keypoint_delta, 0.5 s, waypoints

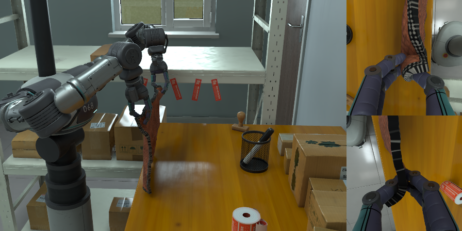R -74 359 883, 23 97 7, 97 -23 -7, 0, tips 0 -5 97, 8 1 98, -8 0 98. L -38 367 1143, 14 90 -41, -97 21 14, 0, tips 0 4 97, 8 -4 97, -8 -2 98. Camera 589, 0 37 93, 100 0 0

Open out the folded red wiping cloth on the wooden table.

R500500500t500515492i500487493m500488493 L500500500496501502505499500t500484491i500511494m500514493
